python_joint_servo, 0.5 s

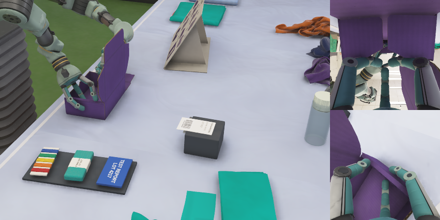R joints 103 6 -138 111 -156 87 97, 546 -111 853, 64 -27 -72, -76 -8 -64, 48, tips 0 -45 149, 11 13 150, -28 18 147. L joints 62 39 -77 75 -58 66 13, 540 79 883, -4 -92 -38, 88 15 -45, 14, tips 0 16 133, 13 -7 133, -13 -7 132. Torso joints 347. Base. Camera 1157 -1378 1656, -21 83 -51, 97 26 3
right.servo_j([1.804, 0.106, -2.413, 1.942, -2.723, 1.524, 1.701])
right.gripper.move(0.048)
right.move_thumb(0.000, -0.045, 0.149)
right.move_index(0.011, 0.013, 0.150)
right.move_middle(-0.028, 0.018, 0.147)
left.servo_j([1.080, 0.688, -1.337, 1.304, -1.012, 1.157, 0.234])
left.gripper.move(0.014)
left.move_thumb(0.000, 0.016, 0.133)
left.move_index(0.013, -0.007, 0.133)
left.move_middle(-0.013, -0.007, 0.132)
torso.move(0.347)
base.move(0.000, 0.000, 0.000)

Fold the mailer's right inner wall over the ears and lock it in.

right.servo_j([1.770, 0.118, -2.410, 1.911, -2.701, 1.498, 1.692])
right.gripper.move(0.033)
right.move_thumb(0.000, -0.032, 0.148)
right.move_index(-0.008, 0.009, 0.140)
right.move_middle(-0.027, 0.018, 0.147)
left.servo_j([1.062, 0.676, -1.335, 1.276, -1.005, 1.171, 0.209])
left.gripper.move(0.019)
left.move_thumb(0.000, 0.018, 0.133)
left.move_index(0.019, -0.006, 0.135)
left.move_middle(-0.013, -0.008, 0.132)
